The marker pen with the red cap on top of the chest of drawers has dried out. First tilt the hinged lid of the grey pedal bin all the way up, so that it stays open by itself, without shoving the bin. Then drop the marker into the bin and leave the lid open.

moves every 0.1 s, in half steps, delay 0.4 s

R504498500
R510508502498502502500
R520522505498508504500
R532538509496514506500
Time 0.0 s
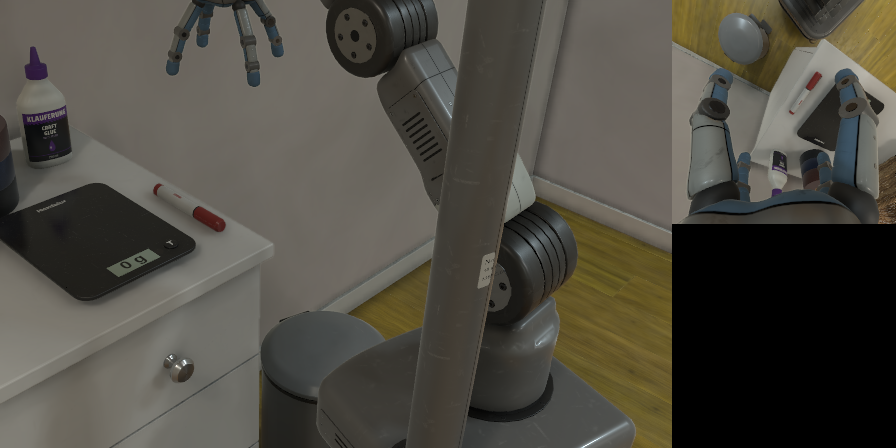C532 R471597497500600501415500447126t500427623i572500623m500572623r428500623e516571456

R542552511494518508500
R548564513490524512500
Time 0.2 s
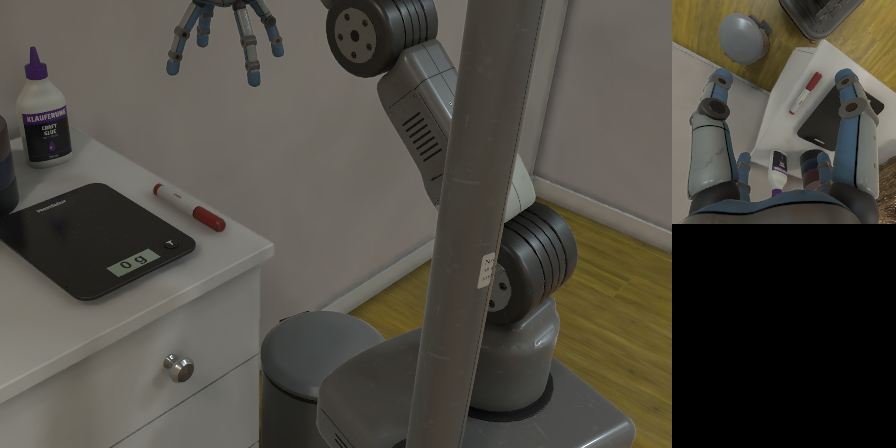C532 R471597497500600501415500447126t500427623i572500623m500572623r428500623e516571456

R550568513488530514500
R550568513488532514500
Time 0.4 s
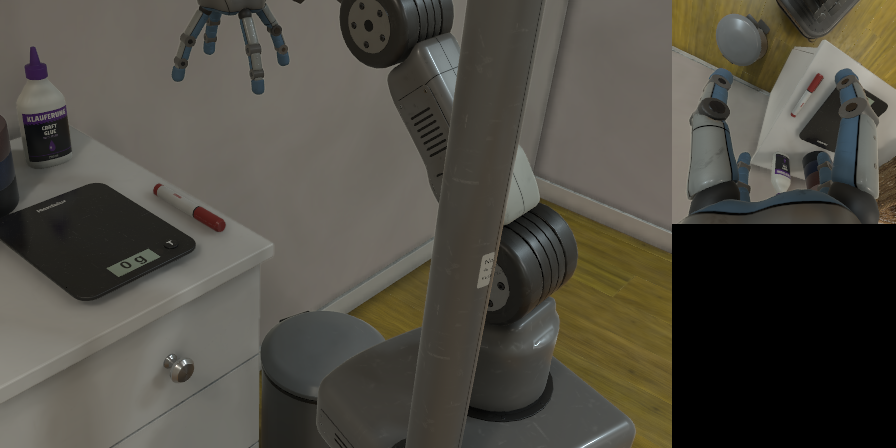C532 R474601498498600499413498450126t500427623i572500623m500572623r428500623e520568454

R546566513490532514500
R544562513490532514500
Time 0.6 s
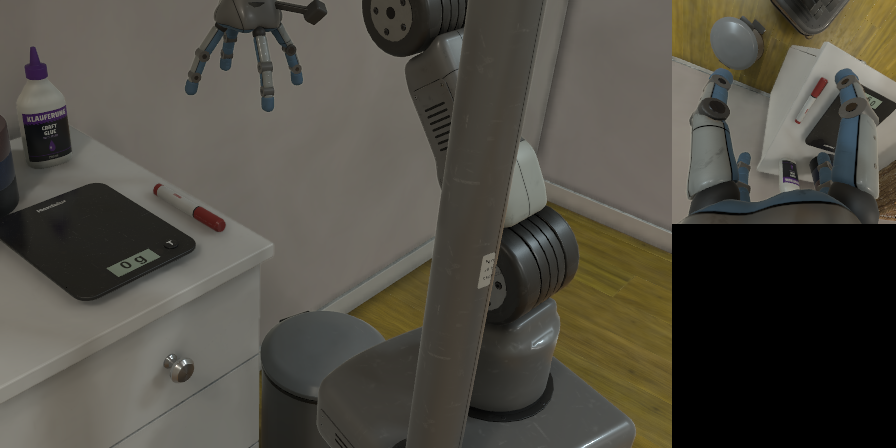C532 R479609500493600495409492460126t500427623i572500623m500572623r428500623e528562452

R542560511488532514500
R538558511488532514500
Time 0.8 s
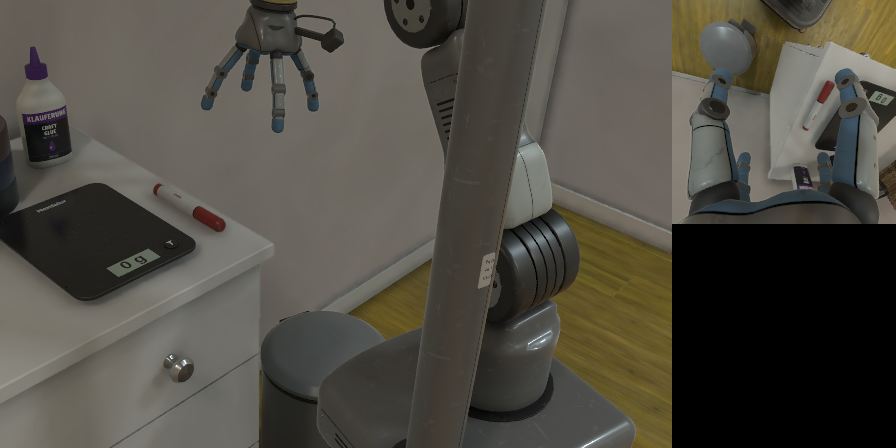C532 R483615501488599492406486469126t500427623i572500623m500572623r428500623e530561451

R536556511488532514500
R536554509488530514500
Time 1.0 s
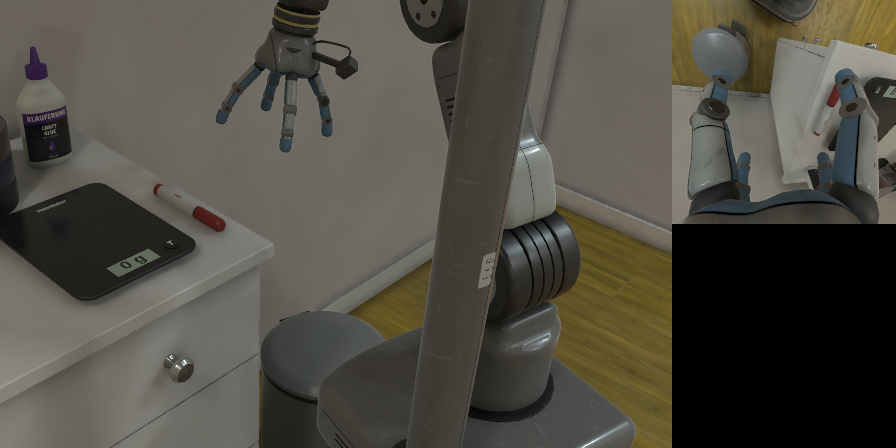C532 R488623503482598490404480481126t500427623i572500623m500572623r428500623e534560451

R536552509488530514500
R534552509488532516500
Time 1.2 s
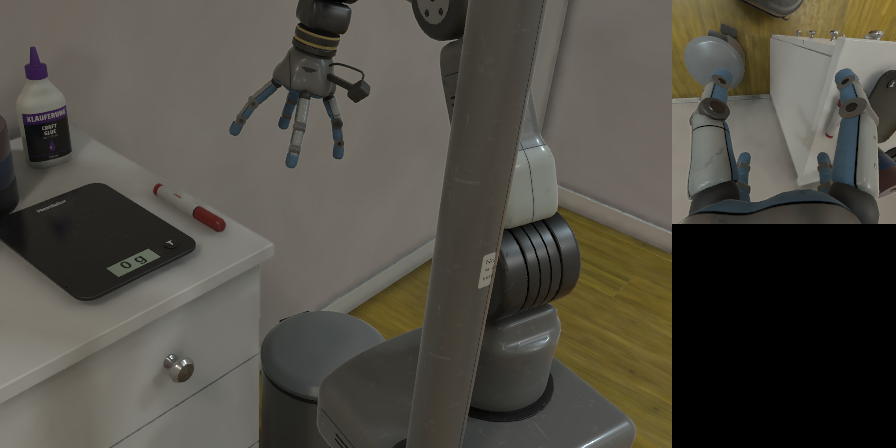C532 R492630504475596488403474494126t500427623i572500623m500572623r428500623e536560452

R532552509490532514500
R530550509490532514500
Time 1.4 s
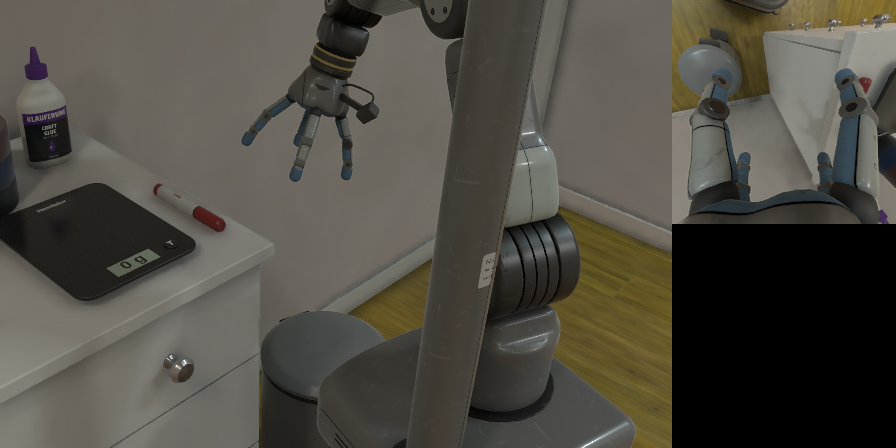C532 R495636505469594486405469507126t500427623i572500623m500572623r428500623e538560454

R530552507488532514500
R530552509488532514500
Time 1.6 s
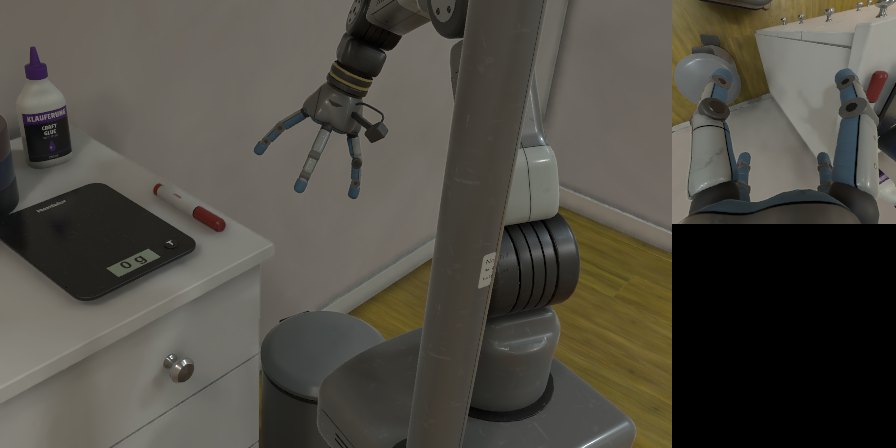C532 R499642506462591486409465520126t500427623i572500623m500572623r428500623e540561456

R528550509488530514500
R528550507488530514500
